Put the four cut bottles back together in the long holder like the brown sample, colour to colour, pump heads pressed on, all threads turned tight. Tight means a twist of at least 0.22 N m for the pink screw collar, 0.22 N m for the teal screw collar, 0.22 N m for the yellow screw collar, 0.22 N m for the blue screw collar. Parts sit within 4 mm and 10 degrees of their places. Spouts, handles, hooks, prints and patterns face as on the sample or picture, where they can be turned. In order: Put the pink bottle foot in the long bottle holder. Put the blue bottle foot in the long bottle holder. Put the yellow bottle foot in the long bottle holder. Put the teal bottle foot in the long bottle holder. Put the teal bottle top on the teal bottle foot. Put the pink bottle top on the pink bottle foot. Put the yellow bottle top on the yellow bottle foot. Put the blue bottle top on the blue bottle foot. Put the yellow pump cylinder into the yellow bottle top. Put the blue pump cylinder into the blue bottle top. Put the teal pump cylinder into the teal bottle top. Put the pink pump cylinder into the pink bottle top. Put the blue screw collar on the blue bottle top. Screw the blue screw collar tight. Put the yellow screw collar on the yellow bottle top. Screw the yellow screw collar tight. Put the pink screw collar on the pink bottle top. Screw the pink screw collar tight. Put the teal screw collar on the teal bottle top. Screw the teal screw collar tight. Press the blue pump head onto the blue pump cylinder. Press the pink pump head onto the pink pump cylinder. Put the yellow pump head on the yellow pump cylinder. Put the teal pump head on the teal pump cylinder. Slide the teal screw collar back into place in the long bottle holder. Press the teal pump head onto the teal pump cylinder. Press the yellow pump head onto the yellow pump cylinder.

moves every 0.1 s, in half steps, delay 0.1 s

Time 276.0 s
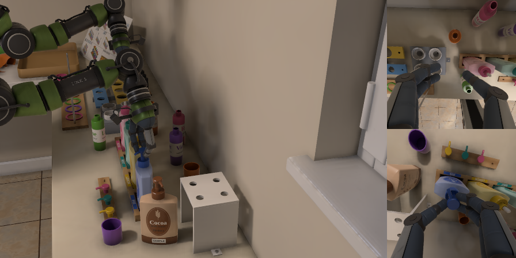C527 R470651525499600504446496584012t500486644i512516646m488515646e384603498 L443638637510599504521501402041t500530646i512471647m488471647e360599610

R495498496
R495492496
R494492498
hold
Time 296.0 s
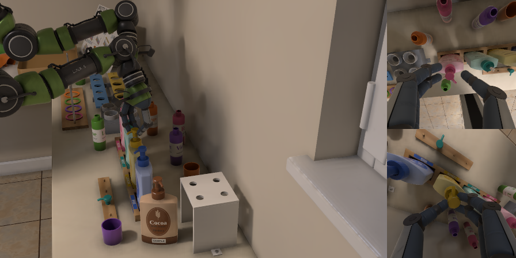C527 R461649553492599507424489564011t500488643i512519647m488512645e384601507 L452638610504600500507500400035t500527645i512474646m488474647e367598602

hold
hold
hold
Rt500512495i500487496m500491497 L493494519500498500500
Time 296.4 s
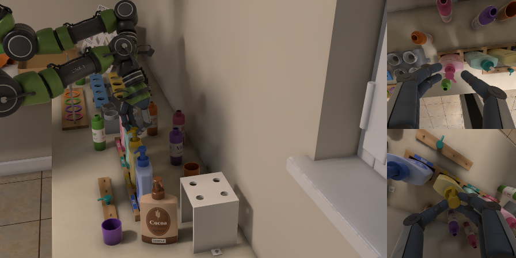C527 R461649553492599507424489564011t500488643i512519647m488512645e384601507 L451638610504600500507500400035t500527645i512474646m488474647e367598601

Rt500499500i500499500m500499500 L487490540501494498500
Rt500499500i500501500m500501500 L478486571501488496500
R496502499t500498500i500502500m500502500 L471488589502484494500
R496488499t500497500i500503500m500504500 L468492603503482493500
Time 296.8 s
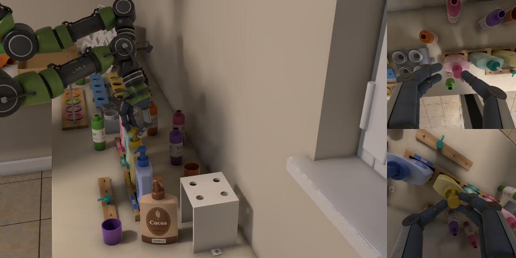C527 R461649553492599507424489564016t500485643i512521647m488514645e384601507 L449636620506600501512500401035t500527645i512474646m488474647e364598605

R493470495498502499500t500491501i500507500m500511501 L469496601503482493500
R482452478499508497500t500488502i500509500m500514501 L474506582502486494500
R466446455499518497500i500505500m500510501 L480512559501490496500
R441466424499528497500t500494501i500501499 L488512532
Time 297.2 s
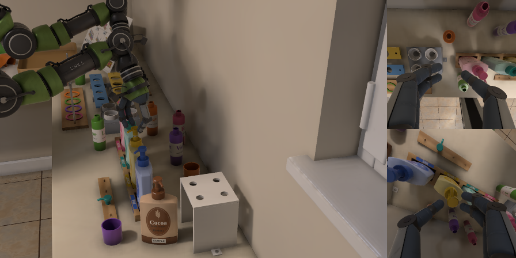C527 R459643550494600507427491567037t500474645i512529647m488526646e382602506 L444637635509600502521500402035t500527645i512474646m488474647e361599610

R424492406498534499500
R422516400496536499500
R428528411496532500500
R447530431497526501500
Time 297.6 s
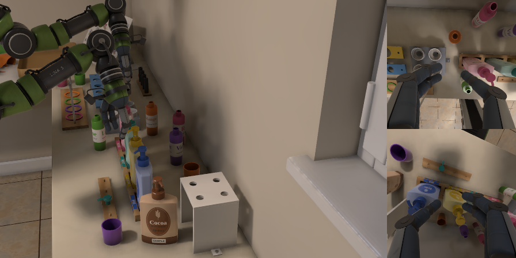C527 R447643535496600507441492581039t500472645i512528646m488527647e370609496 L444638637509600503522501402035t500527645i512474646m488474647e361599611

R462528452497520501500
R474524467498514499500
R479524475498512499500
R482524478498510499500
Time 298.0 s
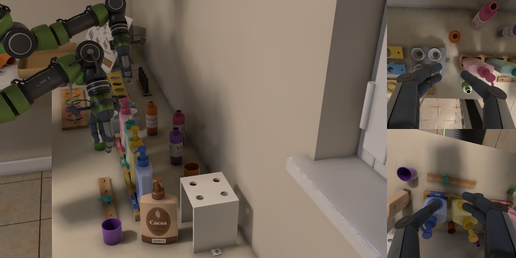C527 R441648528497600506450493586039t500472645i512528646m488527647e365610491 L444638637509600503522501402035t500527645i512474646m488474647e361599611

R484526481500510500500 L497498497
R485528484500510500500
R487530484500510500500
R490530488498510499500
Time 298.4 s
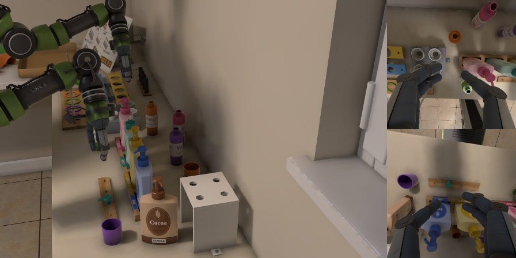C527 R439653525497600506455493589039t500472645i512528646m488527647e362611489 L444638637509600503522501402035t500527645i512474646m488474647e361599610

R493532491498510499500
R494532493498510499500
R495534496500508500500
R497534497500508500500
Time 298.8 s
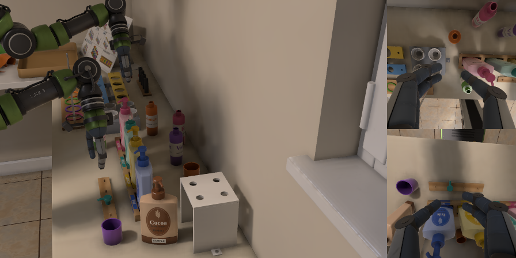C527 R438658524498600505460494592039t500472645i512528646m488527647e361611489 L444638637509600503522501402035t500527645i512474646m488474647e361599610

R499534497500510500500
R499532497498510499500
R498532499498510499500
R498532499498510499500
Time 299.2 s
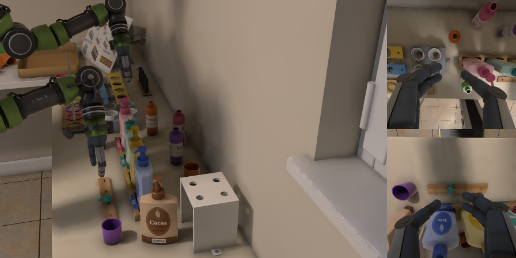C527 R438664524498600505465495594039t500472645i512528646m488527647e361611489 L444638637509600503522501402035t500527645i512474646m488474647e361599610

R500534500500510500500
R501534498500510500500
R501534498500510500500
R503532499501510498500
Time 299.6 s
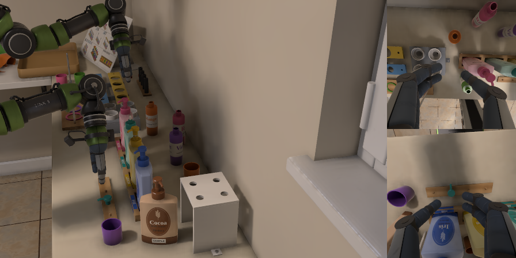C527 R438670524498600504471495596039t500472645i512528646m488527647e362611490 L444638637509600503522501402035t500527645i512474646m488474647e361599610

R504532501501508498500
R506532500500506500500
R508532501500504500500
R510530502
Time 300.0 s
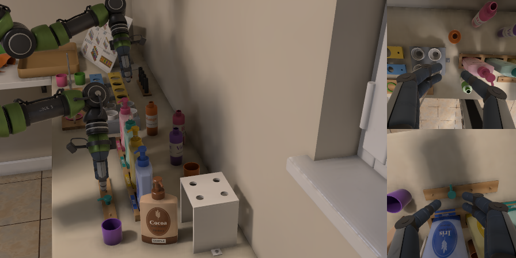C527 R440676524499600504475496597039t500472645i512528646m488527647e364611491 L444638637509600503522501402035t500527645i512474646m488474647e361599610

R512528502
R508518501
hold
R498502499
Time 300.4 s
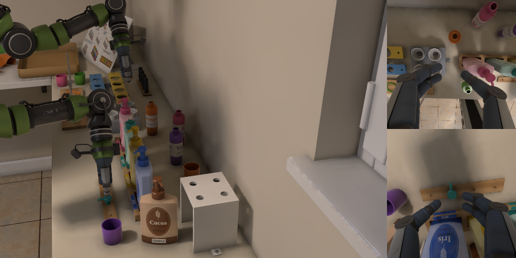C527 R441680525499600504476495597039t500472645i512528646m488527647e366610492 L444638637509600503522501402035t500527645i512474646m488474647e361599610

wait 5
L499498497
hold
hold
R498512499t500502500i500499500m500498500
R498524499t500511497i500492498m500491498
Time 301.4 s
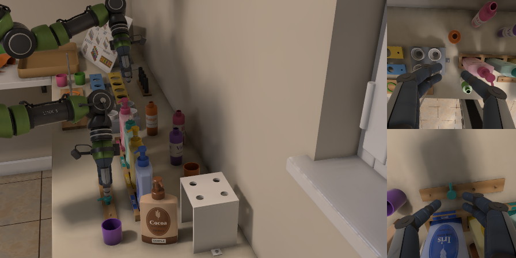C527 R441681525499600504476496597039t500472645i512528646m488527647e366610492 L444638637509600503522501402035t500527645i512474646m488474647e361599610

R500538500t500503500i500498500m500498500
R500542500t500512497i500490498m500490498
R500540500t500496502i500501501m500502501
R499532497
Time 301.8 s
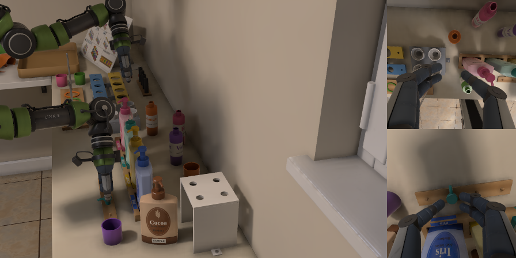C527 R441687525499600504476496597023t500481643i512521645m488520645e367610493 L444638637509600503522501402035t500527645i512474646m488474647e361599610

hold
R497508497
hold
hold
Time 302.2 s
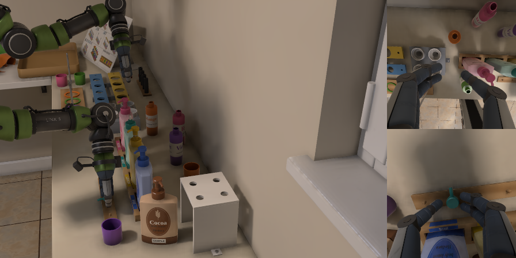C527 R441690525499600504476495597033t500474646i512524646m488524647e368609493 L444638637509600503522501402035t500527645i512474646m488474647e361599610

hold
Rt500505500i500497500m500496500
Ri500496500m500495500
Rt500506500i500496500m500495500
Rt500506500i500496500m500495500
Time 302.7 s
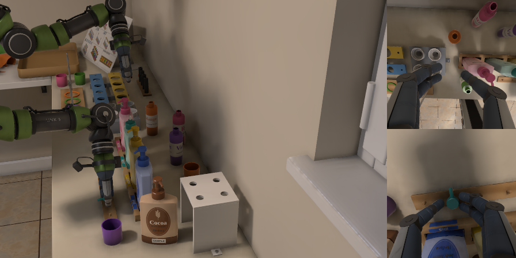C527 R441690525499600504476495597024t500479646i512521646m488520647e368609493 L444638637509600503522501402035t500527645i512474646m488474647e361599610

Rt500506500i500496500m500495500
Rt500506500i500496500m500495500
Rt500501500i500496501m500499500
Rt500502499i500499500m500498499
Rt500512495i500493497m500491497
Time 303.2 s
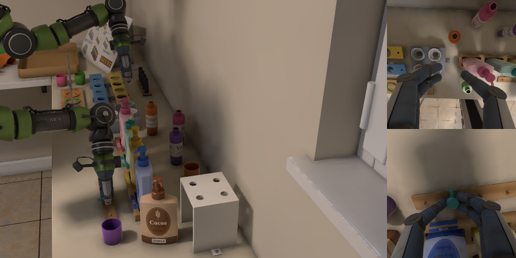C527 R441690525499600504476495597017t500483646i512518647m488517647e368609493 L444638637509600503522501402035t500527645i512474646m488474647e361599610

Rt500522490i500486494m500484494
Rt500527486i500481492m500478491
Rt500525487i500481492
Ri500480491
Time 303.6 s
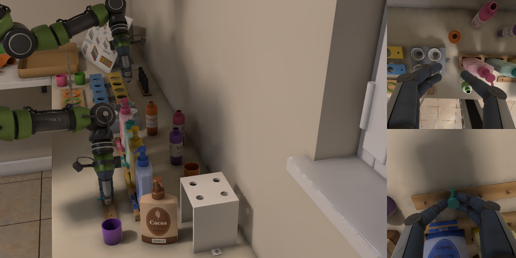C527 R441690525499600504476496597013t500486645i512517646m488516647e368609493 L444638637509600503522501402035t500527645i512474646m488474647e361599610

hold
R497494501
R494478504500498500500
R490454509500496500500
R478428526500492500500
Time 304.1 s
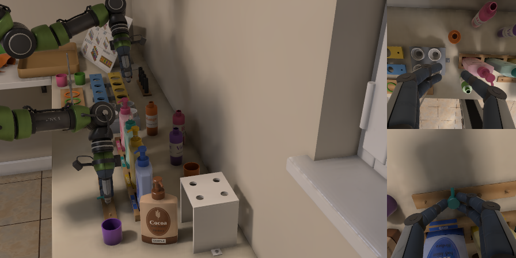C527 R441688525499600504475496597013t500486645i512517646m488516647e368610493 L444638637509600503522501402035t500527645i512474646m488474647e361599610

R468410541500486500500 L496498499
R462398556502482501500
R465394566502478501500
R478394577502478501500
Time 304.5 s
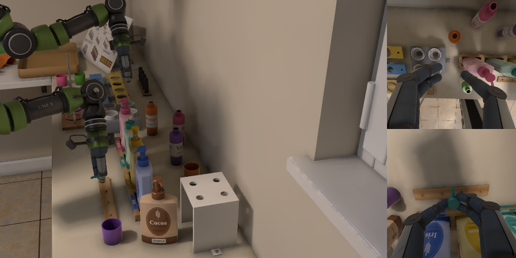C527 R436673533499600504467495594013t500486645i512517646m488516647e364610492 L444638637509600503522501402035t500527645i512474646m488474647e361599610

R494398585502476501500
R513406592501478503500
R526414597501478503500
R539420600501478503500
